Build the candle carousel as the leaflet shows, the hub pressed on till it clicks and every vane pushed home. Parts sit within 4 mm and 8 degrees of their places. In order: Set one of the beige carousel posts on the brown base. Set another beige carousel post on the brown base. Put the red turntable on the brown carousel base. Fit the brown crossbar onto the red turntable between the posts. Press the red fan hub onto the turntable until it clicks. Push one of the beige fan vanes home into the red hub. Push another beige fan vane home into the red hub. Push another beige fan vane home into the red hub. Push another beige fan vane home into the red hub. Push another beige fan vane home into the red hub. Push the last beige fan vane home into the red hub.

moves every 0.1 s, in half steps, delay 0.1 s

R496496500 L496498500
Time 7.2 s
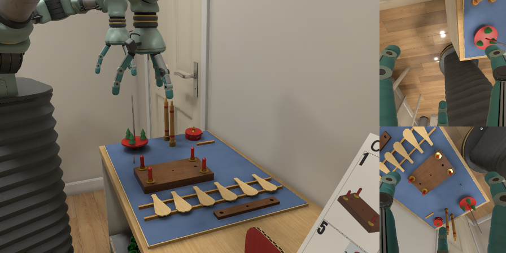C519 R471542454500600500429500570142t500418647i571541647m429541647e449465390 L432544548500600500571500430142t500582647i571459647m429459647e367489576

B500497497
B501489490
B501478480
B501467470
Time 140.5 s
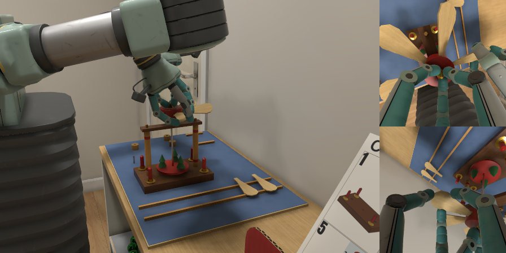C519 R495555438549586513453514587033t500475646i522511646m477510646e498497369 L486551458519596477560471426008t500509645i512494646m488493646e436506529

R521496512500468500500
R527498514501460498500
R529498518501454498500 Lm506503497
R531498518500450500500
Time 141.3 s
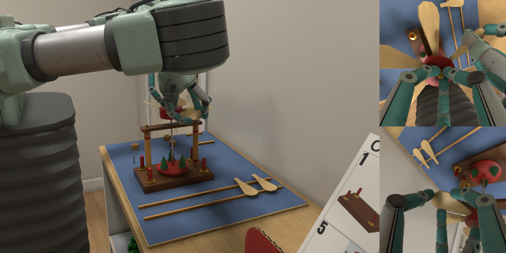C519 R503555443539586533420514559033t500475646i522510646m477510646e498504356 L486551458519596477561471426008t500509646i511493647m487495646e437506529

R521496531501450498500 Lt499498499m507500497
R517496534501450498500 Lt499498499i495505497
R515496535502450501500 Lt499498499m507499498
R512498536502450501500 Lt499498499m506499498
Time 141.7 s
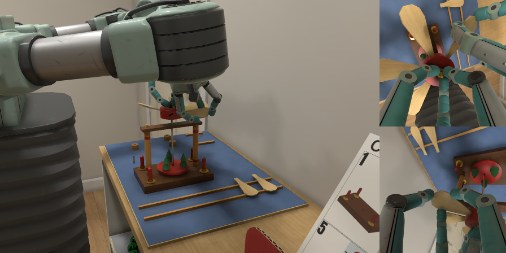C519 R506555448529586542408514535033t500475646i522510646m477511646e498506354 L486551457519596477561471426008t500509646i511492646m488495646e437506529

R510498537500450500500 L497496501t499498499i495506497
R508496536501450498500 Lt499498499
R504496535501454498500 Lt499498499m507498498
R502496529501462498500 Lt499498499
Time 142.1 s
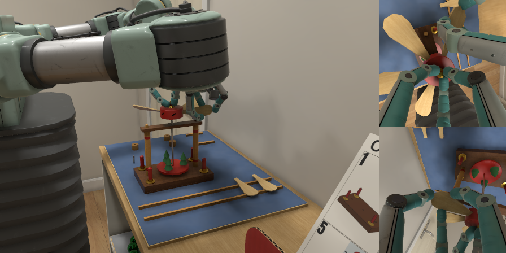C519 R508555454517586548401514510033t500476646i522510646m477511646e499508356 L486551458519596477561471426008t500509645i512494646m488495646e437506529

R500498520500474500500
hold
L496496500t499499499m506500497
hold
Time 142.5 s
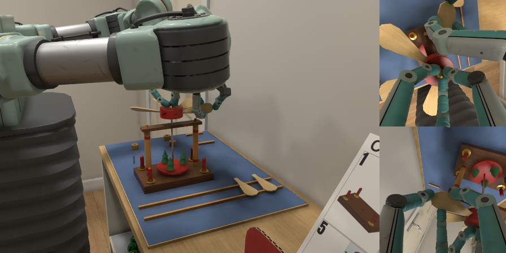C519 R508555457510586550401514496033t500476646i522510646m477510646e499508358 L486551458519596477561471426008t500509645i513494646m488494646e436506529

Lt499499500
Lt499499500i493503497
hold
Rt500504499i491496496m509497497 Lt499498499
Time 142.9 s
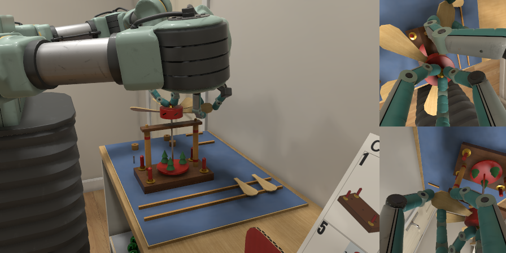C519 R508555457510586550401514495033t500476646i522510646m477510646e499508358 L486551458519596477561471426008t500510646i512495646m489493646e436506529

Rt500502500i497498499m503499499 Lm506502498
Rt500499500i501500500m499500500
Rt500498500i502501500m498501500
Rt500497500i502501500m498501500 Li493502497
Lm505502497
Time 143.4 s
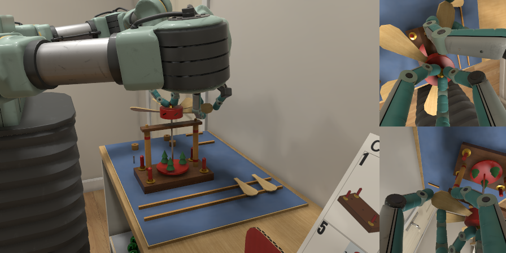C519 R508555457510586550401514495038t500473646i524511646m475511646e499509358 L486551458519596477561471426008t500509646i512494647m489493646e436506529

Ri501501500
Rt500499500i501502500m500502500
R497496501t500499500i501503500
R497490497t500499500m500502500
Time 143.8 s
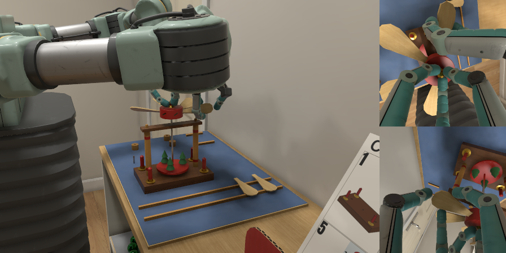C519 R508555457510586550401514495041t500471646i525513646m475513646e499509358 L486551458519596477560471426008t500509646i512494646m489493646e436506529

R497482492t500499500
R501470483500504500500 Lm505503498
R507462475497508501500m500501500
R522464466496516505500
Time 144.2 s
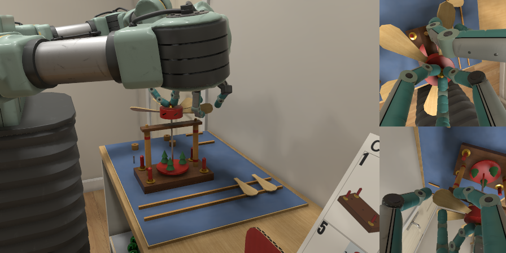C519 R509551455511586550401514497043t500470646i525514646m475514646e498507356 L486551458519596477560471426008t500509646i512494646m488494646e436506529

R536470459491524509500
R550480457488534512500
R559490456486542516500
R558506458484546515500
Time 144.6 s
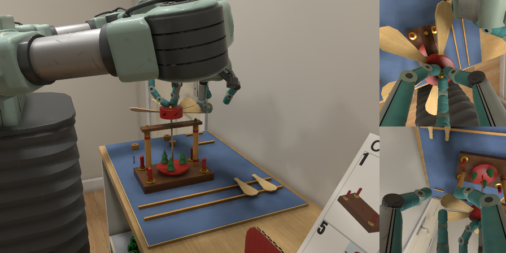C519 R516548449513589544401508512043t500470646i525514646m475515646e498503354 L486551458519596477560471426008t500509646i512494646m488494646e436506529

R554520463484546515500
R544538470484546515500
R535554476484546515500
R529568480484548517500
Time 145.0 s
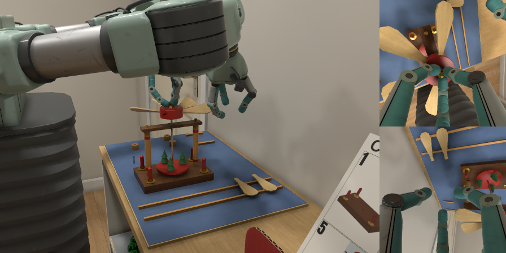C519 R524553443514593533406502535043t500470646i525514646m475515646e498503355 L486551458519596477560471426008t500509646i512494646m488494646e436506529

R525574483484548515500 Li493502497
R524576485484548515500
R524576485484546515500e509528539
R524576485484546515500e508526541
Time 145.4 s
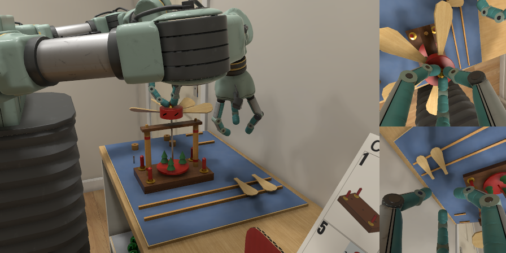C519 R528565440513597522418498558043t500470646i525514646m475515646e499507360 L486551458519596477560471426008t500509646i512494646m488494646e436506529

R524576485484546515500 Li494502497
R524576485484548515500
R524576485484548515500
R523578484484548515500 Lm506503497
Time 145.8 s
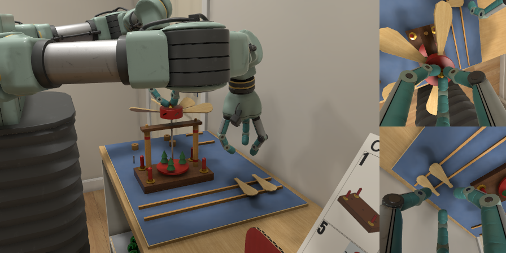C519 R533578437508599511436497577043t500470646i525514646m475515646e500512366 L486551458519596477560471426008t500509646i512494646m488494646e436506529

R523578484484546515500
R519576487487540514500
R517574488489532510500
R510562493493520506500
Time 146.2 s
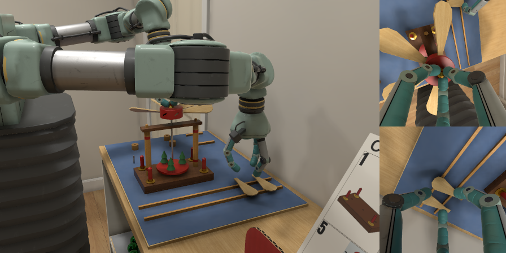C519 R536590435501600502455499589043t500470646i525514646m475515646e501519373 L486551458519596477560471426008t500509646i512494646m488494646e436506529

R504548495497512503500
R501528498
hold
hold
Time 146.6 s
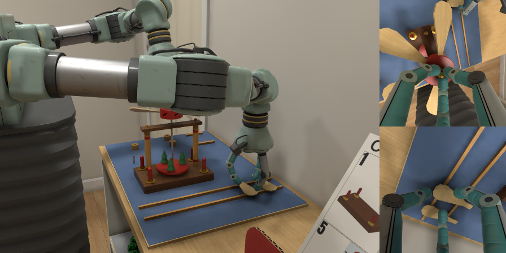C519 R537597434500600501460499592043t500470646i525514646m475515646e500523375 L486551458519596477560471426008t500509646i512494646m488494646e436506529

R496500500
hold
hold
R496508498
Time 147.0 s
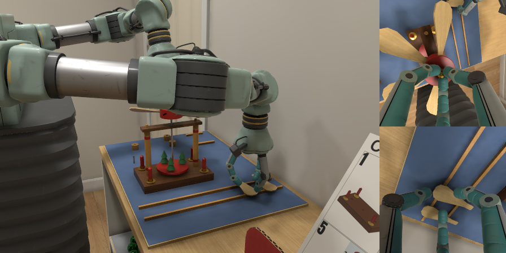C519 R537597434500600501460499592043t500470646i525514646m475515646e500523375 L486551458519596477560471426008t500509646i512494646m488494646e436506529

R496520498
R496530498
R498532499497500501500
R497524501
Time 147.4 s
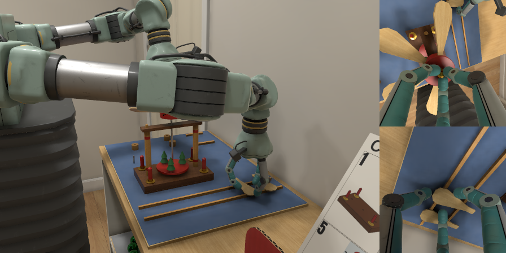C519 R537601434500600500460500592043t500470646i525514646m475515646e500525375 L486551458519596477560471426008t500509646i512494646m488494646e436506529

hold
R496504500500500500500
hold
hold
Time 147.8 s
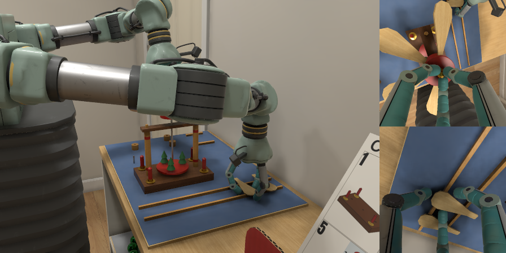C519 R537603434499600500460500592043t500470646i525514646m475515646e500526376 L486551458519596477560471426008t500509646i512494646m488494646e436506529

hold
Rt500504500i497499500m503498500
Ri496498500
Rt500504500m503498500
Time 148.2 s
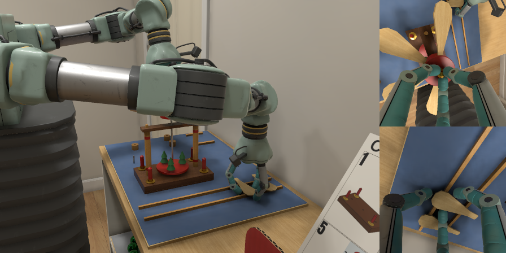C519 R537603434499600500460500592040t500472646i524514646m476514646e500526376 L486551458519596477560471426008t500509646i512494646m488494646e436506529

Rt500504500i497498500m504498500
Rt500502500i501500500m499501500
Rt500502499i496498499m504498499
Rt500505498i491495497m508495497 Lt499498499
Rt500507497i488493495m512493495 Lt499498499
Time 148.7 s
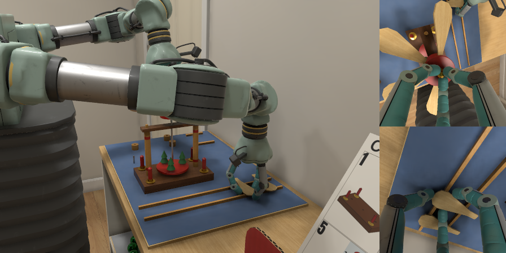C519 R537603434499600500460500592035t500475646i523513647m477513647e500526376 L486551458519596477560471426008t500509646i512494646m488494646e436506529

R497494501t500507497i489494495 Lt499498499
R497484501m511495495 Lt499498499
R496468500501500498500i489496496m511496496 Lt499498499
R485444495501498494500 Lt499498499
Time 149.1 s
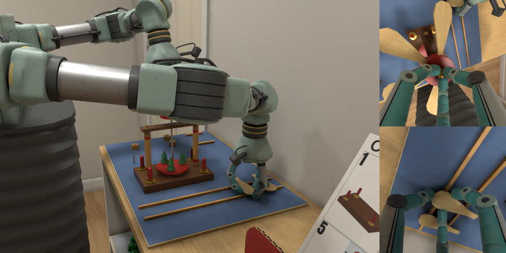C519 R537602434500600500460500592033t500476646i522512646m478512646e500526376 L486551458519596477560471426008t500509646i512494646m488494646e436506529

R472420489502498490500 Lt499498499m506502497
R450402484505496480500 Lt499498499
R434390477506494472500 Lt499498499
R416386473507492466500
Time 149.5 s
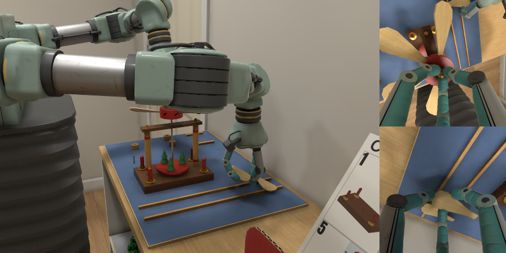C519 R532589432508600502458502591033t500476646i522512646m478512646e500517367 L486551458519596477560471426008t500509646i512494646m488494646e436506529

R408384470507492461500
R402386469507492459500
R402386469507492459500
R400388468509492460500
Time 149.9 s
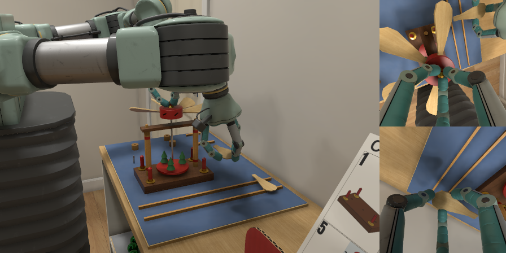C519 R518571428529595506455508589033t500476646i522512646m478512646e498506354 L486551458519596477560471426008t500509646i512494646m488494646e436506529

R403390472508492462500
R409404483507492466500
R418424498505494469500
R432454520503496479500
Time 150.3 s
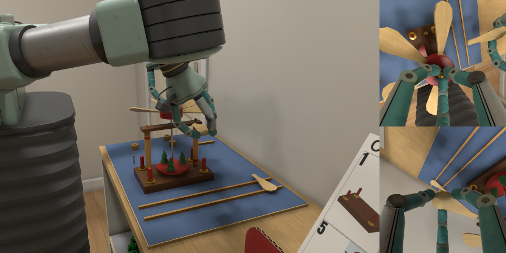C519 R505555425547587512454513588033t500476646i522512646m478512646e496496351 L486551457519596477560471426008t500509646i512494646m488494646e436506529

R448480538501498487500e505468562
R463498543e508482561
R476504538e507494553 Lm505502497
R485504524
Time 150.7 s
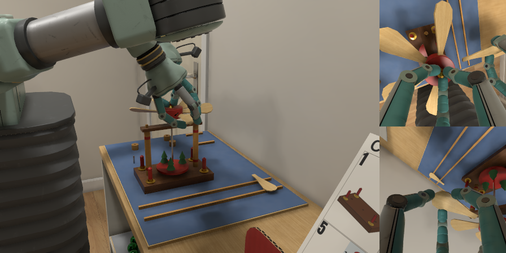C519 R499553430552585513454515587033t500476646i522512646m478512646e496492358 L486551458519596477561471426008t500509646i512494646m488494646e436506529

Rt500506498i488496495
Lm506503497
R497498501500498500500
hold
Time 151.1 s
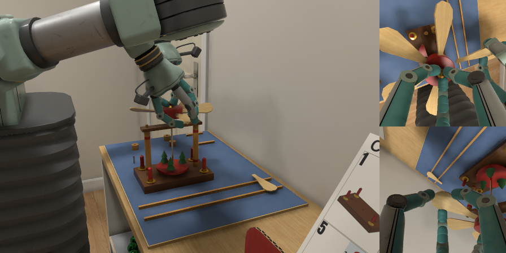C519 R498554432552585513454515587033t500476646i522512646m478512646e497492362 L486551458519596477560471426008t500509645i512494646m488494646e436506529

Rm512496495
hold
R499496502500496500500
R500494504500494500500
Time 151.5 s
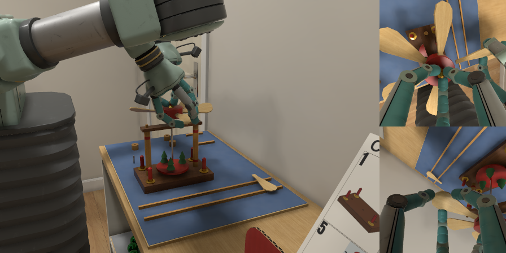C519 R498554432552585513453515587033t500476646i522513646m478512646e497492362 L486551458519596477560471426008t500509645i512494646m488494646e436506529

R503494508500490500500
R502494510497488501500
R499496513
R494498513
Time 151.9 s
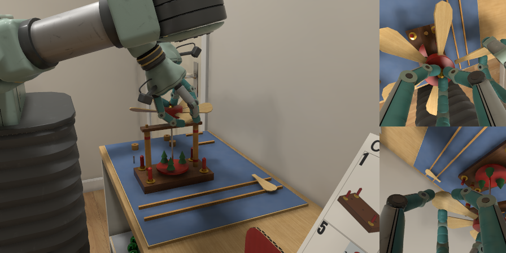C519 R499554433550585515448516584033t500477646i522513646m478512646e497492361 L486551458519596477560471426008t500509645i512494646m488494646e436506529

R492500514500498500500
R490500513
R490500513
R490500513
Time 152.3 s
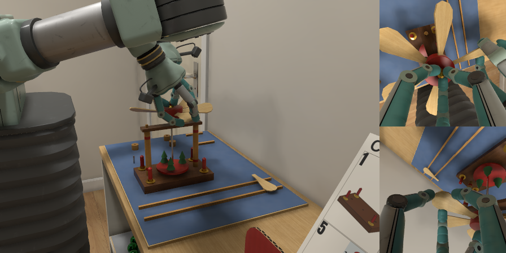C519 R498554435550585516447516584033t500477646i522513646m478512646e497492363 L486551458519596477560471426008t500509645i512494646m488494646e436506529

R490500513
R490500513
R490500513
R491500511
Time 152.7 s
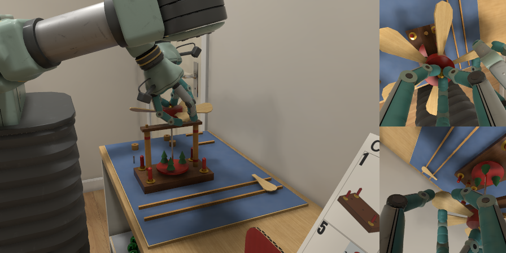C519 R497554437550585516447516584033t500477646i522513646m478512646e497492366 L486551458519596477560471426008t500509645i512494646m488494646e436506529

R492498507
R494498504 Lm505502498
Lm504503498
hold
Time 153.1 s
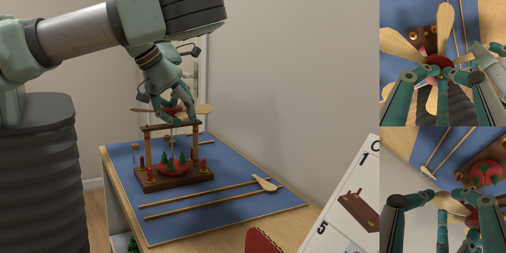C519 R496554438550585516448516584033t500476646i522512646m478512646e497492367 L485551458519596477561471426008t500509645i512493646m488493646e436506529

Lm505503498
hold
R497498501500498500500
R503498503500490500500 Lm506504497
R512496508500478500500
R520496514500466500500
R528496517500456500500t500505498i487497495m512497495
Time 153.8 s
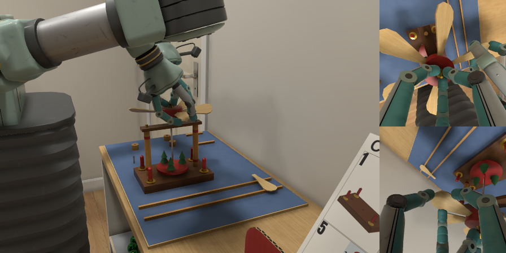C519 R497554439549585518443516580033t500476646i522512646m478512646e497494365 L485551458519596477561471426008t500509645i512493646m488493646e436506529

R530498520501450498500 Lt499499500m505503498
R531496523501446498500 Lt499499500i494504497
R530498527501446498500e498524460 Lt499499500m507502497
R529496528502446501500
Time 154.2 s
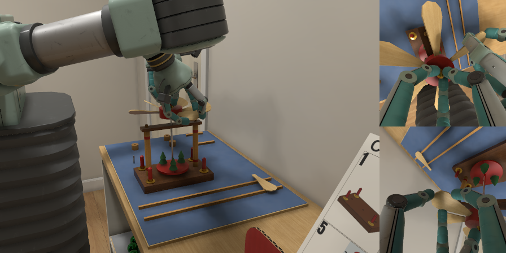C519 R501555442544585529426516565033t500476646i522512646m478512646e497497359 L486551458519596477560471426008t500509645i511493646m487494647e436506529

R525496531502446501500 Lt499499499m507501497
R522496534502446501500 Lt499499499
R517496534501446498500 Lt499499499i495505497m507500497
R516496538501446498500 Lt499498499
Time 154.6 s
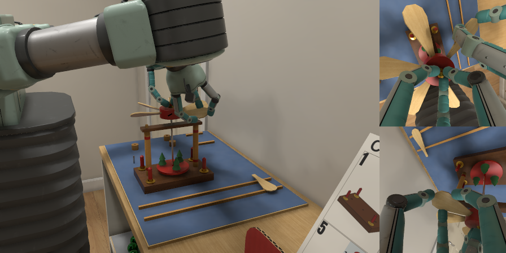C519 R506554447532585542409515538033t500476646i521513646m478513646e497501354 L486551458519596477561471426008t500509645i511492646m487495646e436506529

R511496538501446498500 Lt499499499
R509498539502448501500 Li494505497m507499498
R506498536502452501500
R503498532502460501500 Lt499498500i495506497
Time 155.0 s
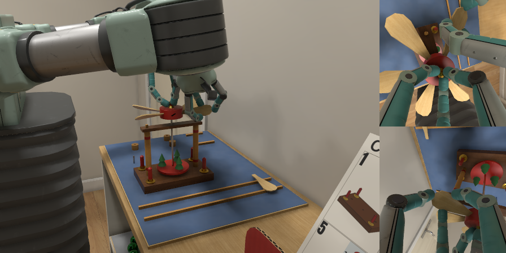C519 R508554453519585549402516511033t500476646i521513646m478513646e498503355 L486551458519596477561471426008t500509645i511493646m488495646e436506529

R501496522501474498500 Lt499498500
R499496513501486498500 Lt499498499
Lt499498499
Lt499498499
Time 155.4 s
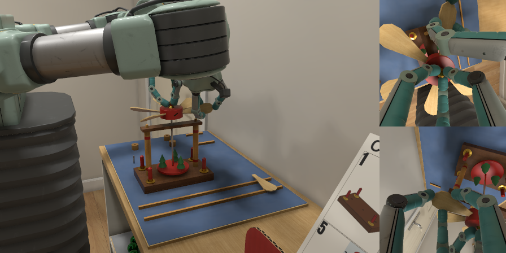C519 R508554457512585552401516497033t500476646i521513646m478513646e498504356 L486551458519596477561471426008t500509645i512494646m488494647e436506529

Lt499499499i494504497m507501497
Li494503497
Rt500504499i491497497m509498497
Rt500501500i497499499m503499499 Lt499498500
Rt500499500i501500500m499500500
Rt500498500i502501500m498501500 Lt499499500i494502497
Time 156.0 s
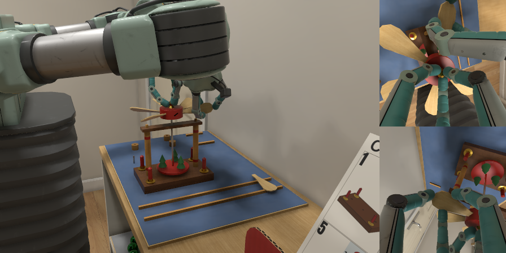C519 R509554457512585552401516496035t500476646i522513646m477513646e498504356 L486551458519596477561471426008t500509645i512495646m488494646e436506529

Rt500497500i502501500m498501500 Lt499499499m506501497
Lt499499499
R496496498m500501500 Lt499499499
R495490496m501500500
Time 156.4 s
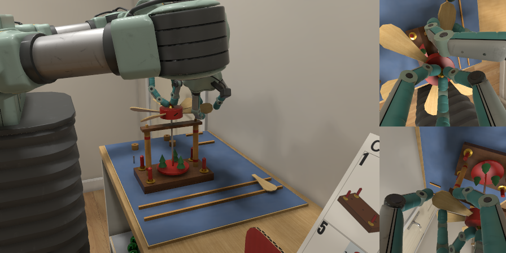C519 R509554457512585552401516496040t500473646i525514646m475514646e498504356 L486551458519596477561471426008t500509645i512495646m488494646e436506529

R498482490
R503470484497502501500 Lt499499500
R511462476497506503500 Lt499499500
R528464473493516506500t500499500i500501500m499500500
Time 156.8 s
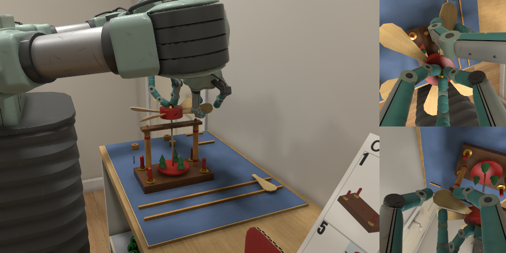C519 R509552455512585551401516497040t500473646i525514646m476514646e498502354 L486551458519596477560471426008t500509645i512495646m488494646e436506529

R544474471491526509500t500498500i501501500m499501500 Li494501497m507502497
R557492475487536514500e499480513
R563512478486542516500m499501500e502486525
R561532481484546517500 Lt499499499m506502497
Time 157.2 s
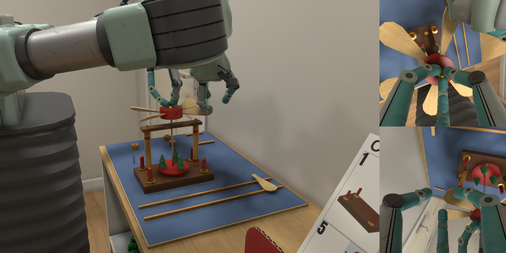C519 R516549451514588546401510510042t500471646i525515646m475515646e497499355 L486551458519596477560471426008t500509646i512495646m488494646e436506529

R558546484484546517500 Lt499499499
R552558486484546517500
R550564485484546515500
R548566486484548515500 Li494501498
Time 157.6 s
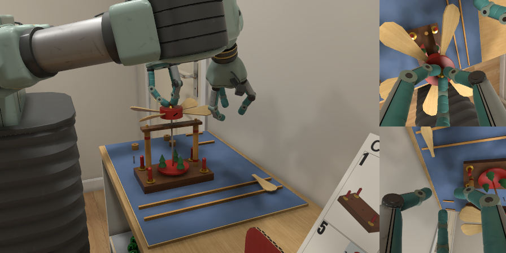C519 R524555448515592536405504530043t500471646i526515646m475515646e498499359 L486551458519596477560471426008t500509645i512495646m488494646e436506529

R548568486484548515500
R548568486484548517500
R550566487484546517500
R550568487484546517500
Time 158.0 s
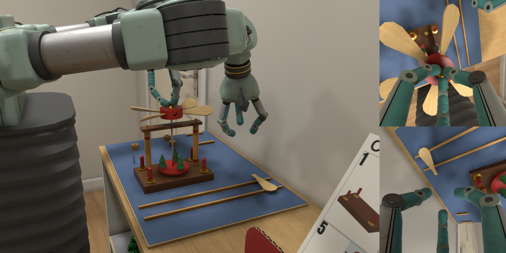C519 R533567445513596523417499556043t500471646i526515646m475515646e500505367 L486551458519596477560471426008t500509645i512494646m488494646e436506529

R550566487484546515500
R549568485484548515500
R549566485484548515500
R548568486484546515500
